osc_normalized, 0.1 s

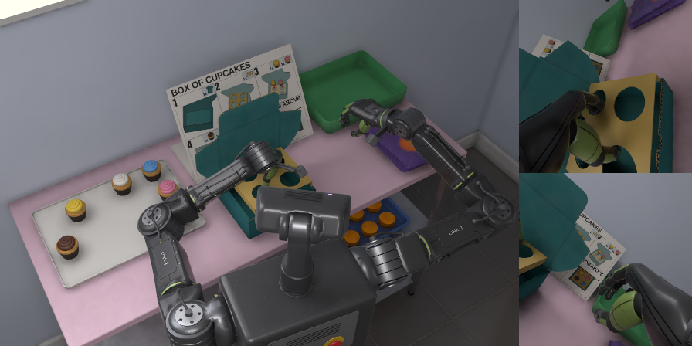R 503 -386 207, 40 13 -91, 87 27 42, 22, tips 15 28 125, 24 65 125, 6 65 126, -10 40 66, -21 39 59. L 480 -130 125, 10 11 -99, -78 63 -1, 50, tips 15 -13 124, 23 -80 125, 6 -77 126, -10 -41 65, -21 -39 58. Base. Camera -599 313 1422, 63 -24 -74, -37 -93 -1

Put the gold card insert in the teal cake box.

[0.000, 0.000, 0.000, 0.000, 0.000, 0.000, 0.53, 0.000, 0.000, 0.000, 0.000, 0.000, 0.000, 0.000, 0.000, 0.000, 0.000, 0.000, 0.000, 0.000, 0.000, 0.000, 0.042, -0.001, -0.067, 0.007, -0.001, -0.007, -0.01, 0.000, 0.000, 0.000, 0.000, 0.000, 0.000, 0.000, 0.000, 0.000, 0.000, 0.000, 0.000, 0.000, 0.000, 0.000, 0.000, 0.000, 0.000]
